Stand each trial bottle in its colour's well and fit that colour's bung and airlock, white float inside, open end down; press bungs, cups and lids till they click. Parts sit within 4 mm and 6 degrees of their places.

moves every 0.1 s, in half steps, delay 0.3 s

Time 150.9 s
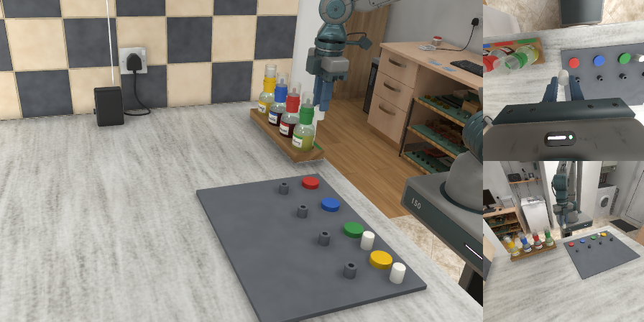C528 R555602515500600499535500406022e638515498

R472476614
R472480615
R470486615502498501500
R469490617
R471496617
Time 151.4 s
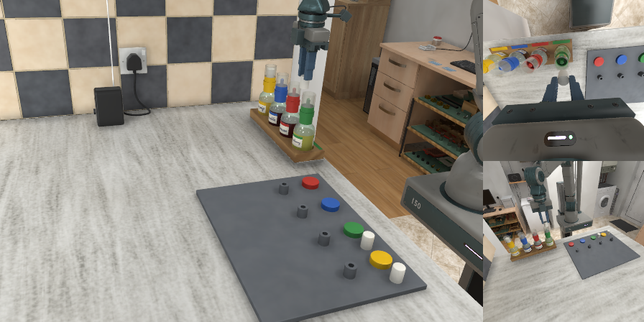C528 R548593543500600499535499406022e627518504

R474502610
R476508598
R481512574
R489518547
R494518521
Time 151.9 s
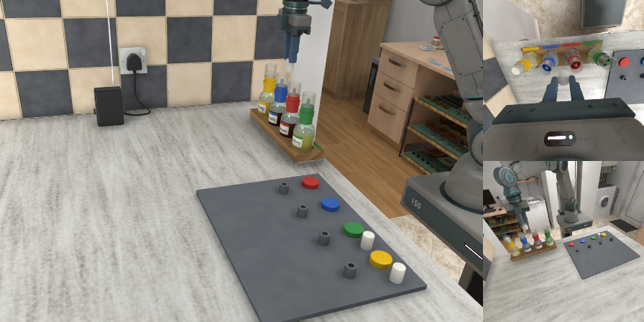C528 R541592572500600500536500407022e611527516

R497514507
R499508502
R500504500
hold
hold
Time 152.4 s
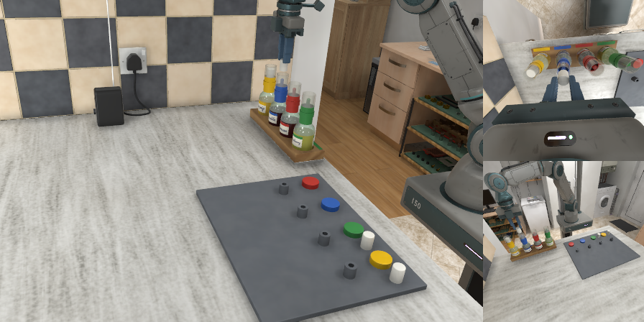C528 R538596581500600500536500407022e605532524

hold
R500514500
R501528498
R501536498
R500532500
R500524500
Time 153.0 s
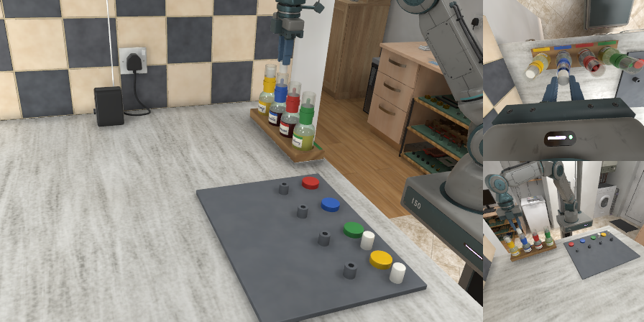C528 R539598581500600500536500407022e605532524

R500516500
hold
R500502500
hold
hold
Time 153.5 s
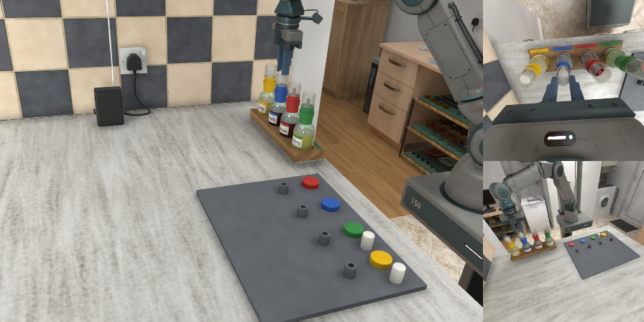C528 R539604581500600500536500407022e604533524

R500500500500500500517
hold
hold
hold
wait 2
R501482498
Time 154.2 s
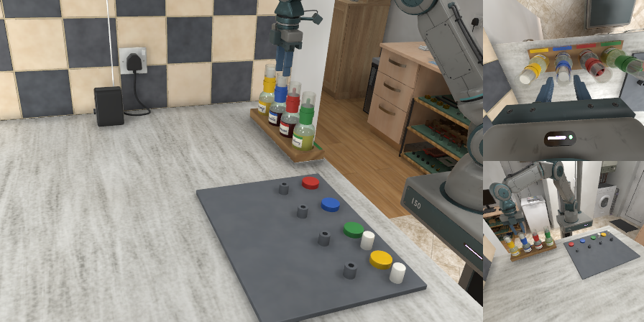C528 R539605581500600500536500407039e604533524

R503464493
R509454469
R516458440
R523472410
R529486393
R532498386
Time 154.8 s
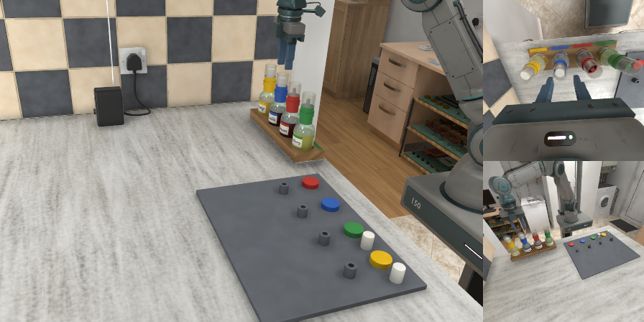C528 R540598577500600500536500407039e606531522

R530502385
R530506385
R530510385
R532512386
R530516385
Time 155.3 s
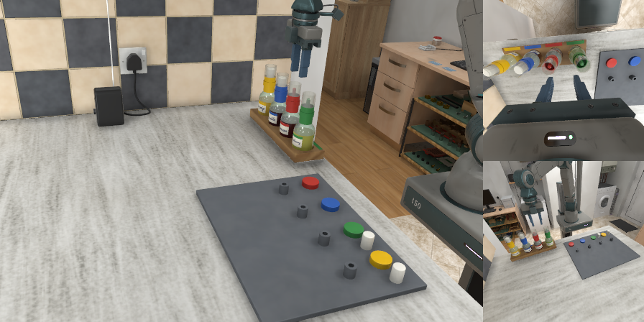C528 R547596550500600500536501407039e621520508

R530520387498502499500
R530524387
R531528390
R531530390
R529534389
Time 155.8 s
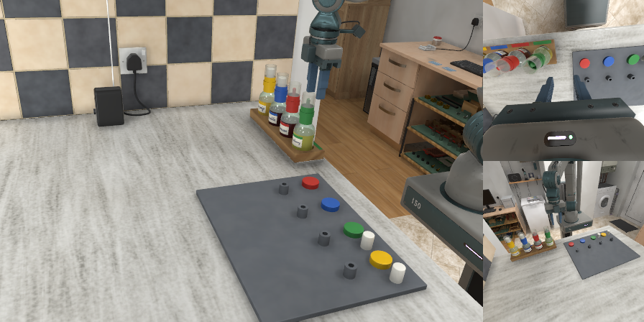C528 R555600521500600500535500406039e636515500

R528536391
R528540391
R527544393
R527548395499500502500
R528552397
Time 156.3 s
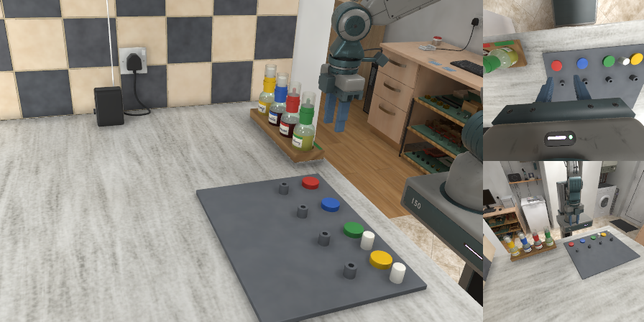C528 R563608493500600500535500406039e643514496

R528554397
R527556399
R527558399498500499500
R526558403
R524556413
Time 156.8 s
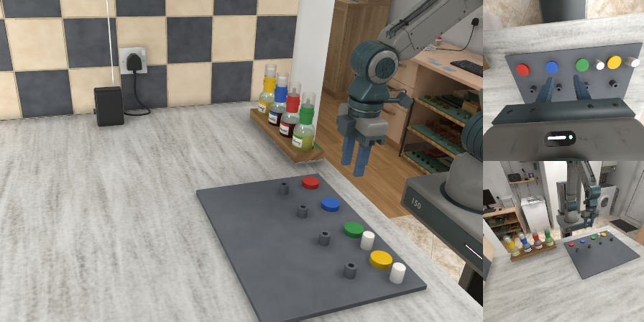C528 R570621466500600501535501406039e641514491

R519552428
R513542454
R505532474
R504520491
R501512498
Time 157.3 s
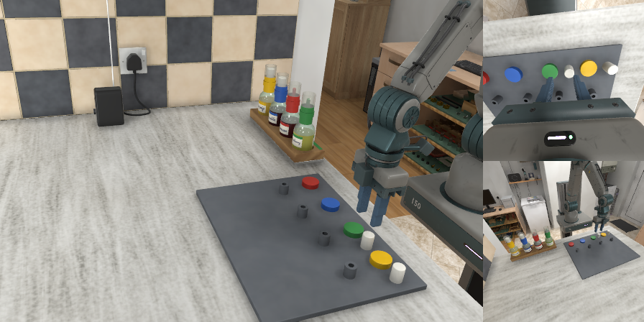C528 R576635444500600501535500406039e631517483

R500506500
hold
hold
hold
R499508502
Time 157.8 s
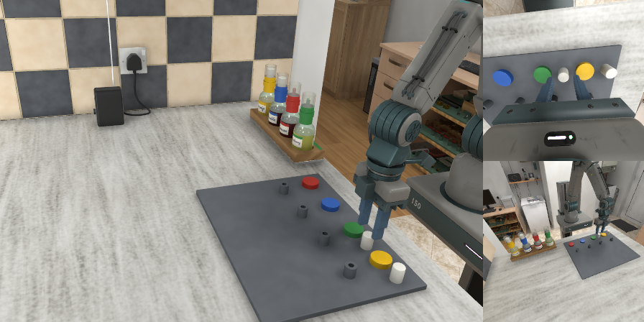C528 R577640442500600500535500406039e627519480

R499518502
R499520502
R500514500
hold
hold
R500500500
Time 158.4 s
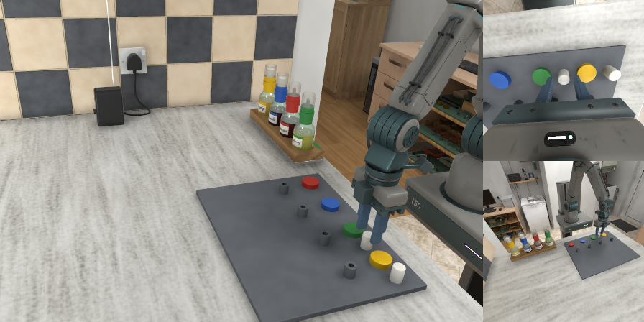C528 R576643442500600500535500406039e625520479

hold
R500500500500500500461
hold
hold
hold
R500498500
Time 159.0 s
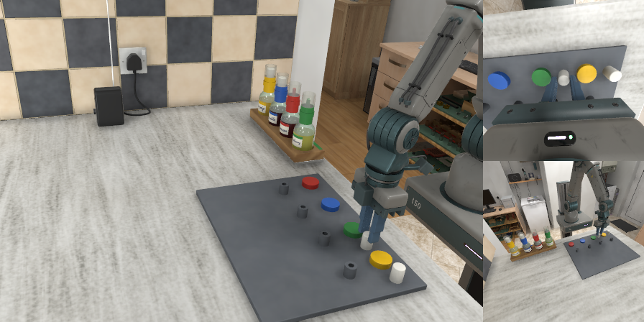C528 R576643442500600500535500406023e625520479

R499484502
R498466510
R493444529
R487430553
R481426572
R479430584
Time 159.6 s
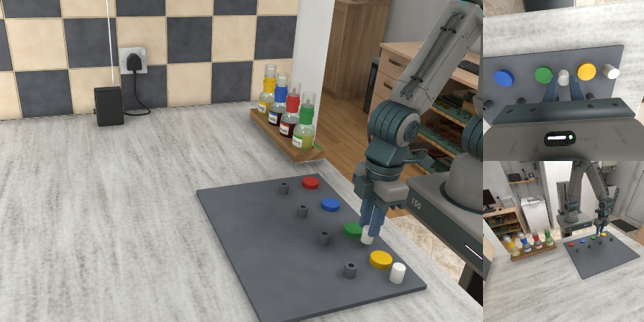C528 R576639444500600500535500406022e627519480

R477434590
R478436592
R478438594
R478440594
R477444596
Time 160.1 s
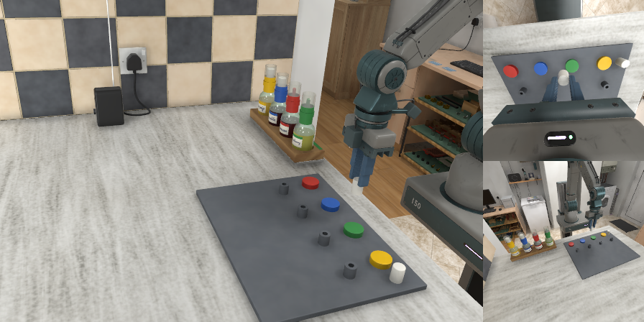C528 R571621463500600499535499406022e639515490

R476448598
R475452600
R475456602
R474460603
R473464605
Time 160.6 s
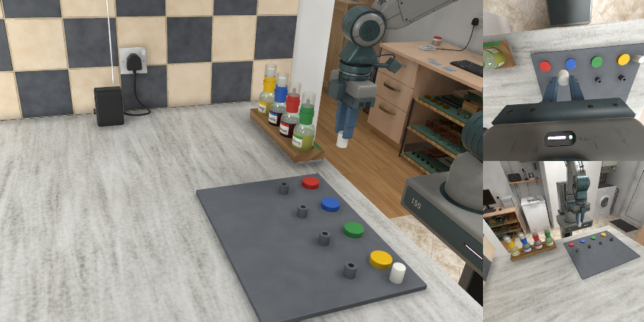C528 R565606487500600499535499406022e646513495

R473468605
R473472605503498499500
R473478607
R472482609
R474486610
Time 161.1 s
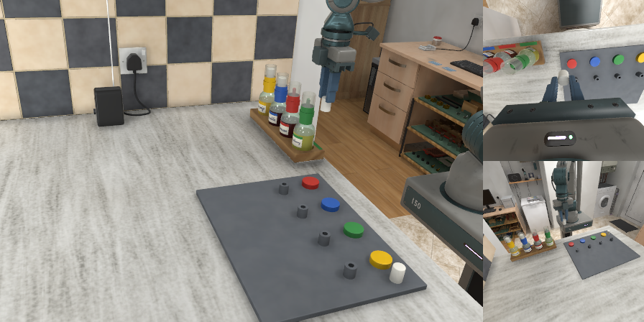C528 R558596514500600499535499406022e643514498

R474488610
R472492609
R473498607
R476506593
R482510577
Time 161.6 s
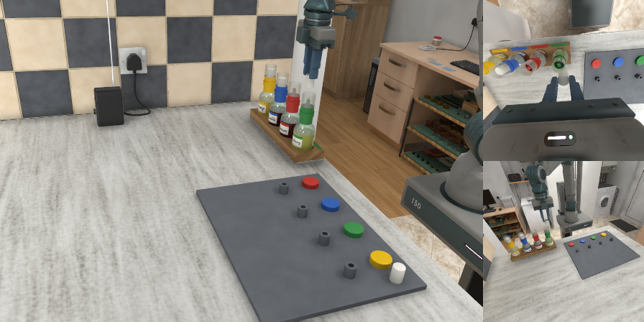C528 R551592542500600500536500407022e630517503

R487514551
R493518529
R498516512
R499512502
hold
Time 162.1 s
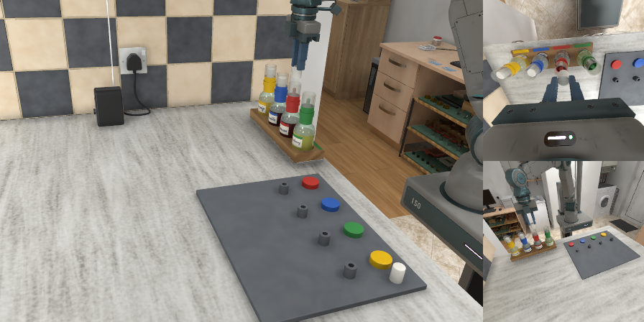C528 R546594562500600500536500407022e618522511

hold
hold
hold
R500514500
R498528499
R498536499
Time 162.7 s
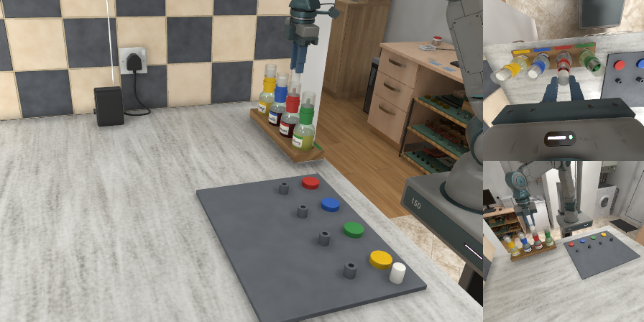C528 R546596562500600500536500407022e617523511

R498532499
R500524500
R500514500
R501508498
R501502498
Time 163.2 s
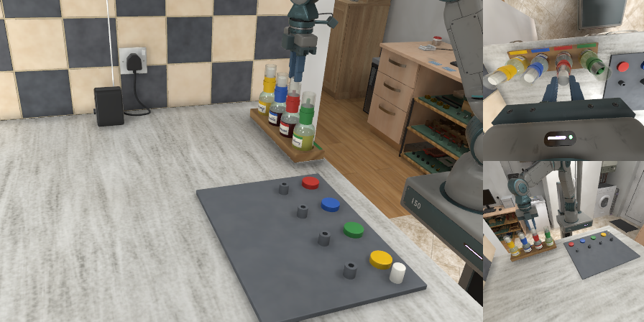C528 R546603562500600500536500407022e615523512

hold
hold
R500500500500500500517
hold
hold
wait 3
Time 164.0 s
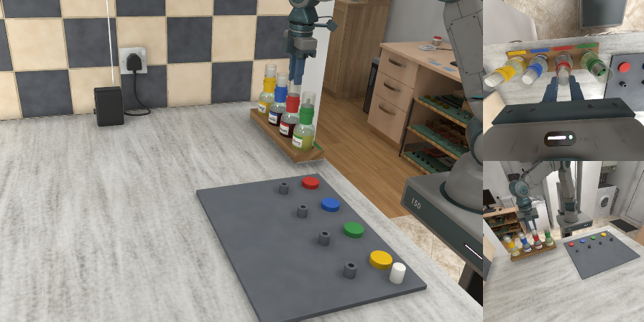C528 R546605562500600500536500407022e615524512

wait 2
R500482500
R502464494
R509458469
R519466439
R526482409
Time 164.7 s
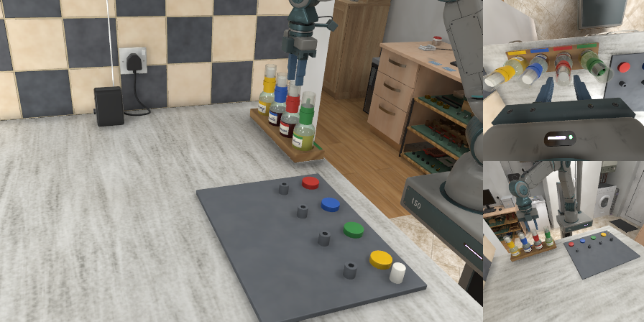C528 R546604562500600500536500407039e615524512

R529498393
R530510385
R531514383
R531516383
R532518386
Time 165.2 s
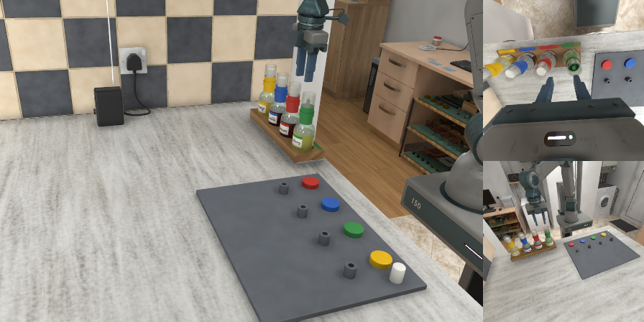C528 R550597546500600500536501407039e626518505

R530520385
R530522385
R530524385
R530526385
R530528387497502501500
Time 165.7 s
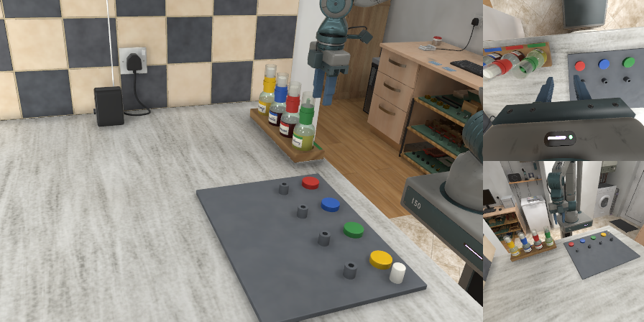C528 R559601516500600501536501407039e640514498

R530530387
R531532388
R531534388
R529536389
R529538389
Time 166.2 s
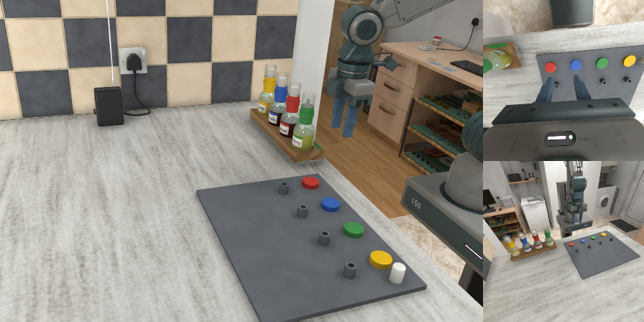C528 R566608487500600500535500406039e647513495

R529540389
R531542390
R530544392
R528546391
R527546393
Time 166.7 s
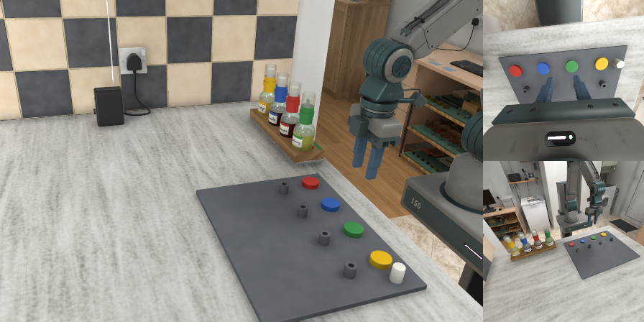C528 R574618458500600500535500406039e643514491

R529548395
R524546407
R521544420
R513538447
R509532471
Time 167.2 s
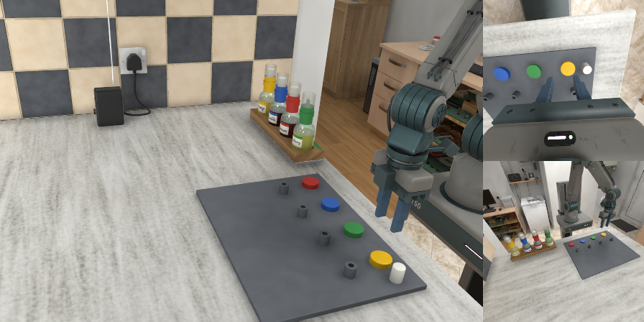C528 R582630431500600501535501406039e632517480

R502522490
R501512498
hold
hold
hold
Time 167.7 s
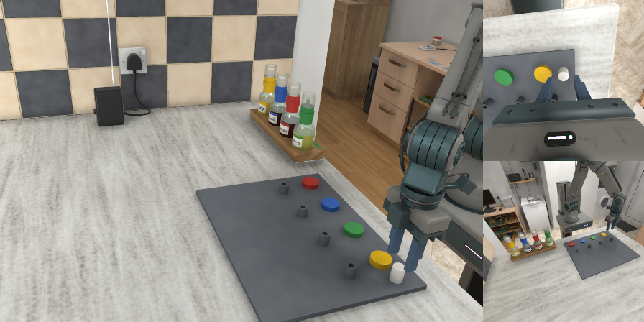C528 R585639419500600500535500406039e626522471

hold
R499510502
R499520502
R499522502
R502514501
R502506501
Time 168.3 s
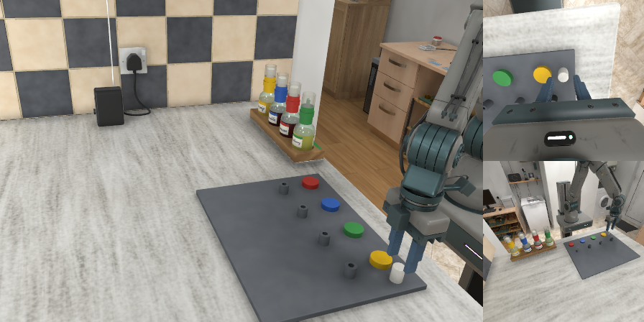C528 R585640419500600500535500406039e625522470

hold
hold
R500500500500500500461
hold
hold
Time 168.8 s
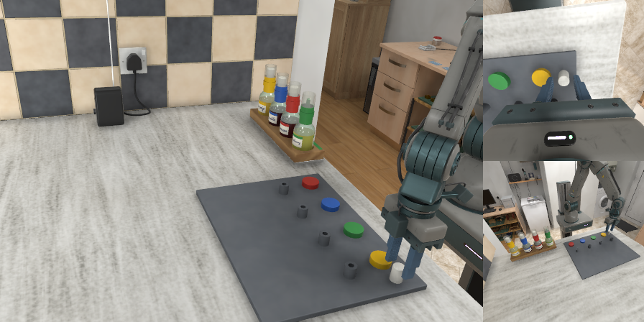C528 R585643419500600500535500406039e624523469

hold
R500496500
R499484502
R497466507
R493448531
R485438558
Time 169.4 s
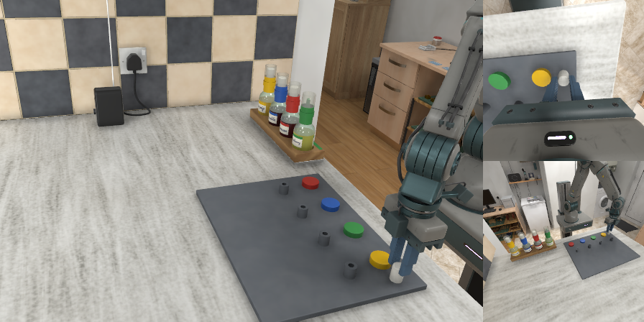C528 R585643419500600500535500406022e624523469

R479440584
R477448596
R475456602
R475456602
R474458603
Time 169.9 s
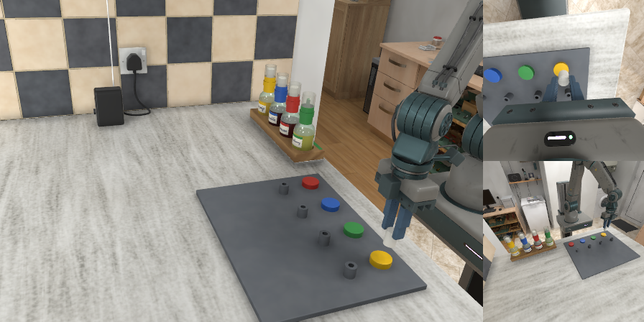C528 R582629432500600500535500406022e632518479

R474458603
R474460603
R474460603
R474460603
R474462603
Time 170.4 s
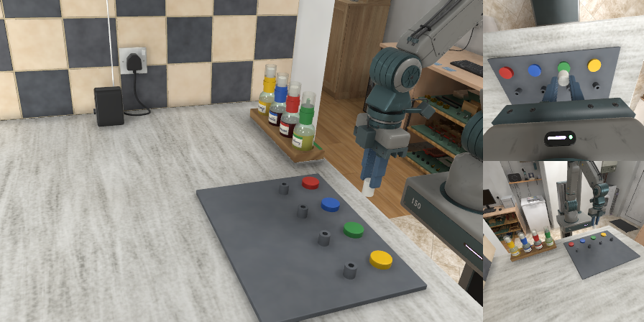C528 R575618458500600499535499406022e643514490

R473464605
R473464605
R473464605
R473466605503498499500
R473468605
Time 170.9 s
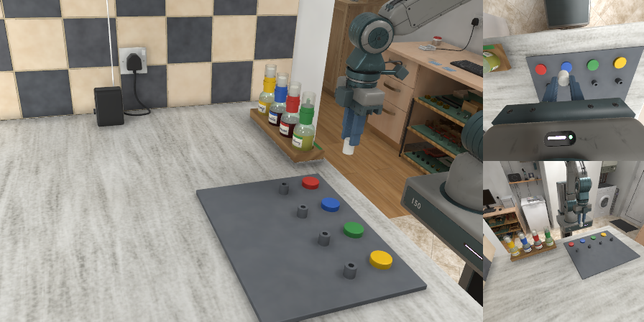C528 R568609484500600499535499406022e648513495

R473470605
R473470605
R473470605
R473472605
R473474605
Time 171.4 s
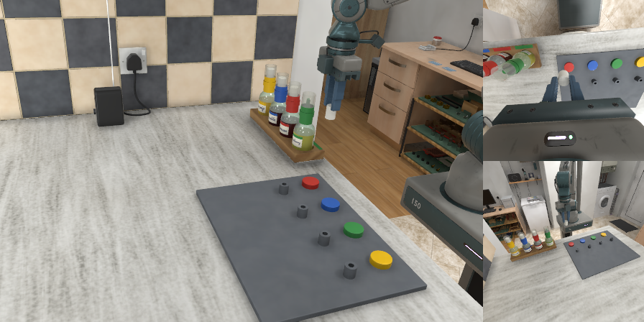C528 R562600511500600500536500407022e645513498

R476482593
R479490578
R487502553
R493510531
R498514512
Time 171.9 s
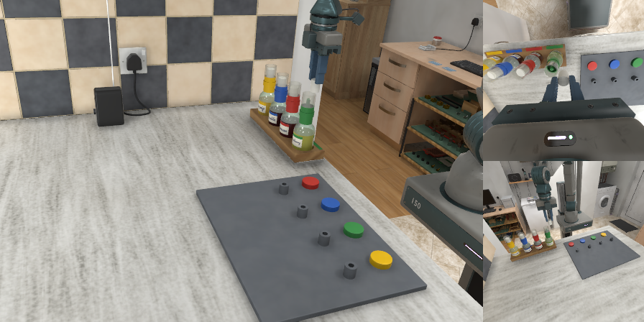C528 R555594537500600500536500407022e635515501

R499510502
hold
hold
hold
R500514500
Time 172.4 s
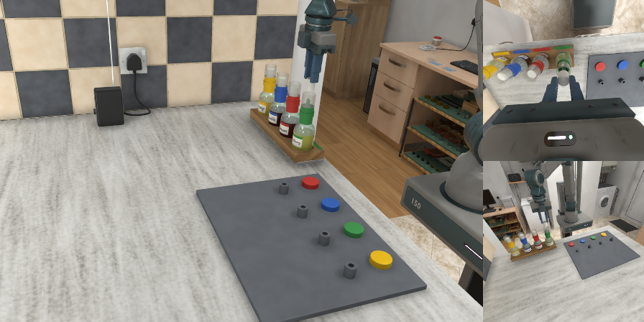C528 R553596543500600500536500407022e630517503

R500528500
R500536500
R500534500
R500526500
R500516500
hold
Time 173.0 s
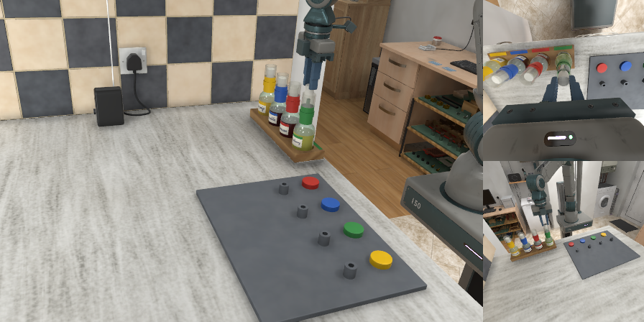C528 R553601543500600500536500407022e629517503

hold
hold
R500500500500500500517
hold
hold
hold
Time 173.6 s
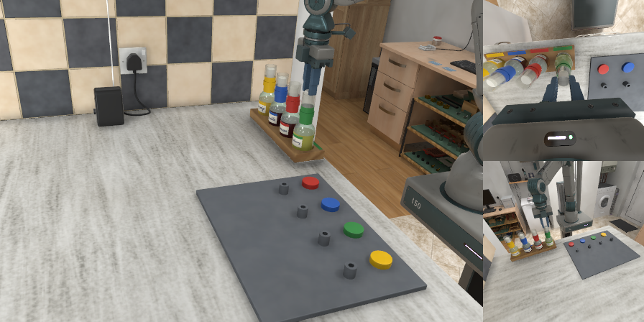C528 R553604543500600500536500407022e628518504

hold
hold
hold
hold
R500484500
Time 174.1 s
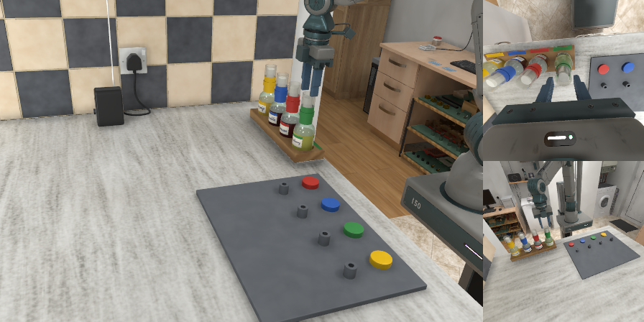C528 R553604543500600500536500407039e628518504

R502470494
R509472471
R515486444
R519508415
R522524401
R525536394
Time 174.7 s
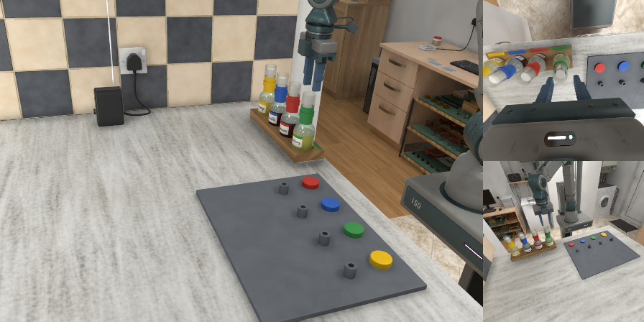C528 R555600539500600500536500407039e630517503

R524538396
R526540397
R524540396498500499518
R525542394
R525542394
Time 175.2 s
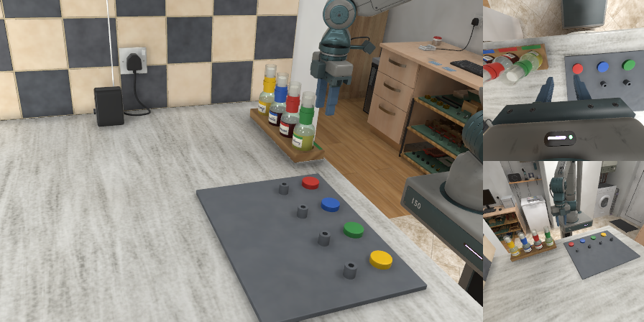C528 R560607514500600501536501407039e640514498

R526542397
R526540397499502502500
R524540396
R525540394
R524542396
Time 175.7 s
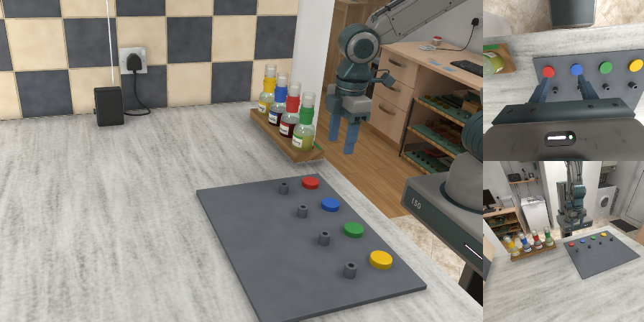C528 R567618487500600500535500406057e643514495

R524542396
R524540396498500499500
R525540394
R524542396
R525542398
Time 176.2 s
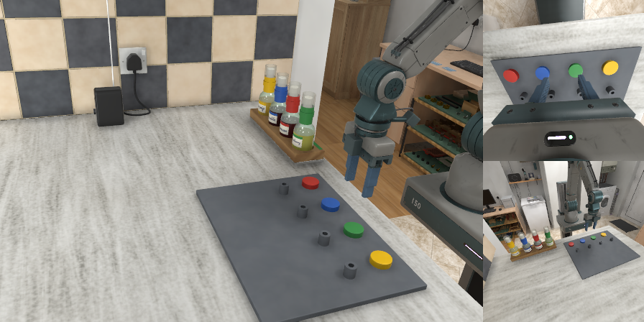C528 R574628460500600501535501406057e638515489

R520540412
R517538427
R511534453
R506526472
R502516490
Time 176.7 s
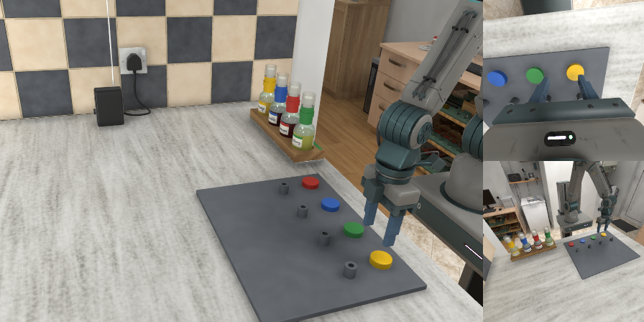C528 R579639436500600501535501406057e629519478

R501510498
hold
hold
hold
R499514502
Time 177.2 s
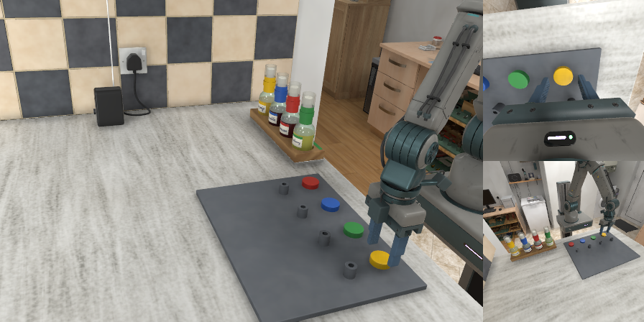C528 R581644430500600500534500406057e625521473

R501526503
R501526503
R500516500
R500508500
hold
hold
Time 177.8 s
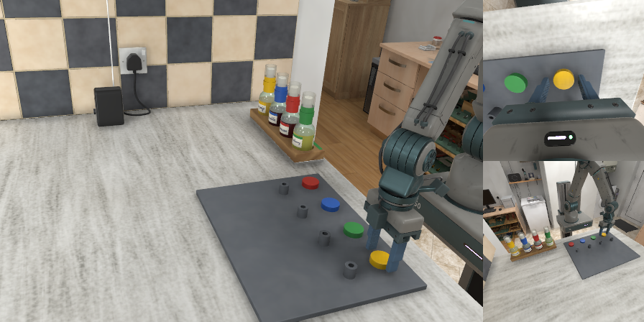C528 R581648431500600500534500406057e623523471

hold
R500500500500500500460
R500500500500500500460
R500500500500500500460
R500500500500500500490
R500490500500500500490
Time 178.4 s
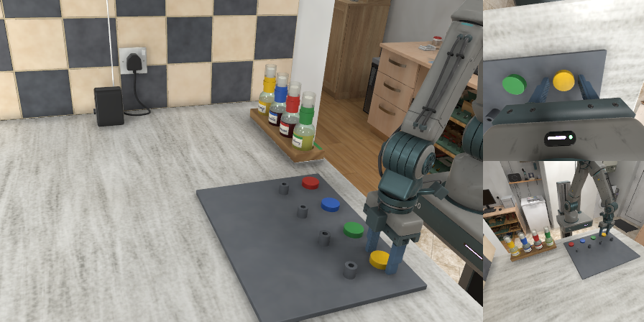C528 R581649431500600500534500406055e622523471

R500474500500500500490
R497452514
R490434539
R482428566
R476434587
